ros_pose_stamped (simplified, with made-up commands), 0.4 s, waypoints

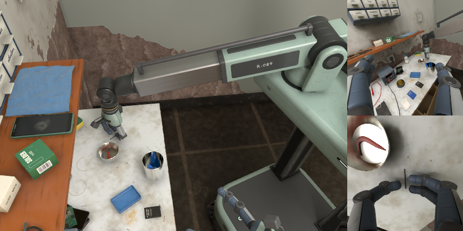R 658 -414 11, 3 -1 -100, 37 -93 2, 13, tips 0 -16 129, 12 14 131, -12 14 131. L 572 106 313, 52 -85 -9, -83 -47 -30, 126, tips 0 75 145, 12 -74 147, -12 -74 147. Camera 748 283 902, -29 -59 -76, -90 43 1
right_pose: {position: {x: 0.6578, y: -0.4141, z: 0.0114}, orientation: {x: 0.982, y: 0.189, z: 0.013, w: 0.009}}
right_gripper: {position: 0.0130}
right_thumb: {thumb_x: 0.0000, thumb_y: -0.0159, thumb_z: 0.1293}
right_index: {index_x: 0.0115, index_y: 0.0141, index_z: 0.1311}
right_middle: {middle_x: -0.0115, middle_y: 0.0144, middle_z: 0.1306}
left_pose: {position: {x: 0.5720, y: 0.1060, z: 0.3127}, orientation: {x: 0.580, y: -0.455, z: 0.633, w: 0.237}}
left_gripper: {position: 0.1261}
left_thumb: {thumb_x: 0.0000, thumb_y: 0.0752, thumb_z: 0.1454}
left_index: {index_x: 0.0115, index_y: -0.0741, index_z: 0.1465}
left_middle: {middle_x: -0.0115, middle_y: -0.0741, middle_z: 0.1465}

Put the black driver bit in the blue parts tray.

right_pose: {position: {x: 0.6583, y: -0.4152, z: -0.0039}, orientation: {x: 0.982, y: 0.187, z: -0.001, w: 0.001}}
right_gripper: {position: 0.0135}
right_thumb: {thumb_x: 0.0000, thumb_y: -0.0161, thumb_z: 0.1294}
right_index: {index_x: 0.0115, index_y: 0.0142, index_z: 0.1310}
right_middle: {middle_x: -0.0115, middle_y: 0.0137, middle_z: 0.1307}
left_pose: {position: {x: 0.5719, y: 0.1061, z: 0.3127}, orientation: {x: 0.580, y: -0.455, z: 0.633, w: 0.237}}
